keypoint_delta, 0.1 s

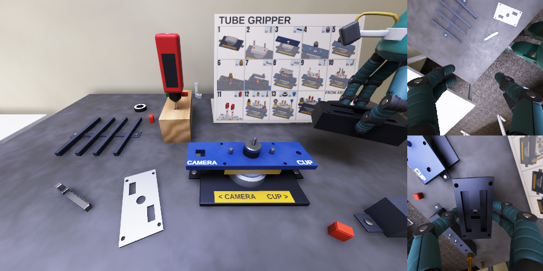R 276 121 218, 1 100 0, 46 0 89, 52, tips 0 -35 145, 12 35 146, -12 35 147. L -328 -43 135, 1 100 0, 57 0 -82, 72, tips 0 45 145, 12 -44 147, -12 -43 147. Base. Head 0 38. Camera 233, 0 61 79, 100 0 0

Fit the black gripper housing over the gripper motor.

R445481487514500511486500489t500523494i500481496m500482496 L500500500502500496497500503t500501500i500500500m500500500 B500500500
